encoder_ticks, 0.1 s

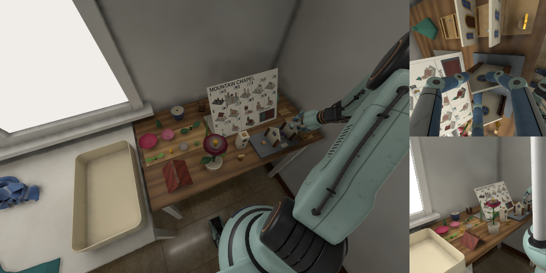R joints 58 42 102 -117 -37 -82, 364 -416 115, 48 8 -87, -78 50 -38, 36, tips 0 -26 146, 22 13 146, -23 13 146. Torso joints 286. Base. Camera 38 189 763, 52 -17 -84, -31 -95 0
2711,2524,3211,715,1623,1114,36,0,-26,146,22,13,146,-23,13,146,286,0,0,2048

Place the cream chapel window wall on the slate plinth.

2712,2521,3211,712,1622,1117,37,0,-26,146,22,13,147,-24,14,147,286,0,0,2048
